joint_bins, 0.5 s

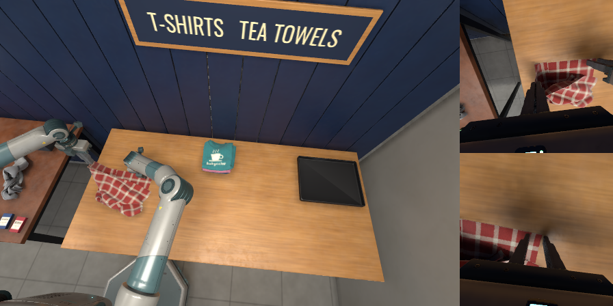R joints 94 12 -117 79 -84 61 -115, 681 -32 814, 7 3 -100, 0 -100 -3, 36. L joints 94 35 -91 83 -84 94 49, 676 228 972, -7 0 -100, 1 -100 0, 2. Torso joints 682. Base. Camera 278 -495 1970, 47 2 -88, 10 -99 4

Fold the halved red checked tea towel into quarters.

128 125 129 125 129 130 128 42 128 128 128 128 128 128 128 0 128 128 128 128
